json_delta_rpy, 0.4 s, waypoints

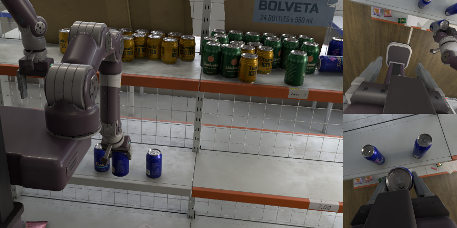R 495 -196 696, 58 -1 -82, -1 -100 0, 65. L 349 28 973, 0 0 -100, 0 -100 0, 94. Camera -783 -511 1472, 90 9 -42, 12 -99 4

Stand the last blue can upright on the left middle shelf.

{"right": {"position": {"x": 92.7, "y": 1.6, "z": -37.1}, "rotation": {"roll": -0.3, "pitch": -0.3, "yaw": 0.5}, "grip": 0.65}, "left": {"position": {"x": 0.1, "y": -0.2, "z": -0.2}}}
